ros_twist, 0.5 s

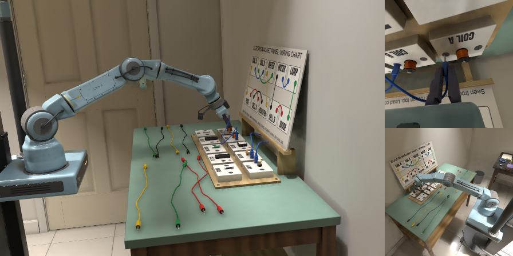R 809 189 881, 46 1 -89, 0 100 1, 11. Base. Camera 468 -1476 1304, 11 96 -25, 99 -12 -6

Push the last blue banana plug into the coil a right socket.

twist: {linear: {x: 0.018, y: 0.001, z: -0.010}, angular: {x: 0.00, y: 0.00, z: 0.00}}
gripper: {position: 0.000}
cmd_vel: {linear: {x: 0.000, y: 0.000}, angular: {z: 0.000}}
